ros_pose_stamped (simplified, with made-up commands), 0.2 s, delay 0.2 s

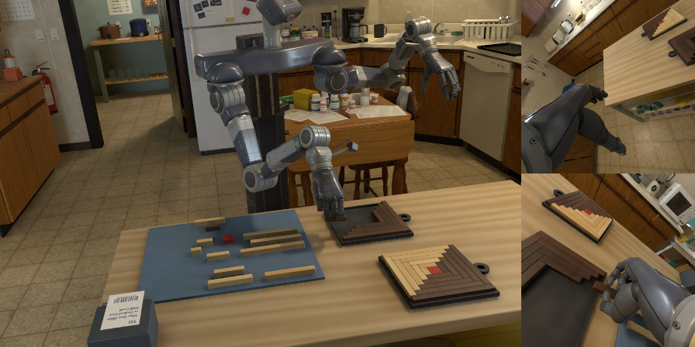R 604 -113 57, 1 5 -100, 95 -30 0, 4, tips 18 33 107, 19 59 108, 7 44 67, -10 41 60, -21 40 54. L 393 433 284, 0 0 -100, -100 0 0, 96, tips 15 12 123, 21 -106 124, 4 -106 125, -13 -107 122, -28 -104 102. Base. Camera 1614 -761 696, -85 36 -38, 42 90 -8
right_pose: {position: {x: 0.6035, y: -0.1128, z: 0.0566}, orientation: {x: -0.806, y: -0.591, z: -0.021, w: 0.017}}
right_gripper: {position: 0.0040}
right_thumb: {thumb_x: 0.0177, thumb_y: 0.0327, thumb_z: 0.1066}
right_index: {index_x: 0.0188, index_y: 0.0591, index_z: 0.1083}
right_middle: {middle_x: 0.0067, middle_y: 0.0442, middle_z: 0.0665}
right_ring: {ring_x: -0.0095, ring_y: 0.0409, ring_z: 0.0598}
right_little: {little_x: -0.0213, little_y: 0.0403, little_z: 0.0540}
left_pose: {position: {x: 0.3926, y: 0.4327, z: 0.2839}, orientation: {x: 0.707, y: -0.707, z: 0.000, w: 0.002}}
left_gripper: {position: 0.0960}
left_thumb: {thumb_x: 0.0151, thumb_y: 0.0120, thumb_z: 0.1231}
left_index: {index_x: 0.0211, index_y: -0.1057, index_z: 0.1242}
left_middle: {middle_x: 0.0040, middle_y: -0.1062, middle_z: 0.1253}
left_ring: {ring_x: -0.0125, ring_y: -0.1069, ring_z: 0.1215}
left_little: {little_x: -0.0281, little_y: -0.1044, little_z: 0.1022}
base: {forward: 0.0000, left: 0.0000, turn_left: 0.000}

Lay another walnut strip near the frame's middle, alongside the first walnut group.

right_pose: {position: {x: 0.6034, y: -0.0205, z: 0.0487}, orientation: {x: -0.806, y: -0.591, z: -0.021, w: 0.019}}
right_gripper: {position: 0.0003}
right_thumb: {thumb_x: 0.0182, thumb_y: 0.0356, thumb_z: 0.1053}
right_index: {index_x: 0.0192, index_y: 0.0560, index_z: 0.1068}
right_middle: {middle_x: 0.0067, middle_y: 0.0443, middle_z: 0.0666}
right_ring: {ring_x: -0.0097, ring_y: 0.0411, ring_z: 0.0599}
right_little: {little_x: -0.0206, little_y: 0.0400, little_z: 0.0542}
left_pose: {position: {x: 0.3927, y: 0.4325, z: 0.2839}, orientation: {x: 0.707, y: -0.707, z: 0.000, w: 0.002}}
base: {forward: 0.0000, left: 0.0001, turn_left: 0.000}
